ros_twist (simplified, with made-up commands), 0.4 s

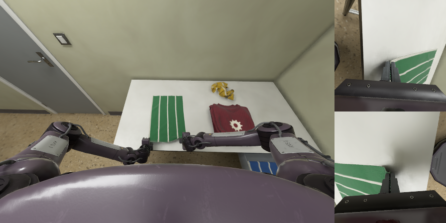R 400 -125 824, 44 0 -90, -90 0 -44, 2. L 379 138 826, 62 0 -79, 79 0 62, 2. Base. Head 0 57. Camera 125 0 1637, 54 0 -84, 0 -100 0

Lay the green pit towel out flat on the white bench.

right_twist: {linear: {x: 0.003, y: 0.000, z: -0.003}, angular: {x: -0.02, y: 0.51, z: 0.01}}
right_gripper: {position: 0.000}
left_twist: {linear: {x: -0.002, y: 0.000, z: -0.004}, angular: {x: 0.00, y: 0.00, z: 0.00}}
left_gripper: {position: 0.000}
cmd_vel: {linear: {x: 0.000, y: 0.000}, angular: {z: 0.000}}
head: {pan: 0.00, tilt: 0.00}
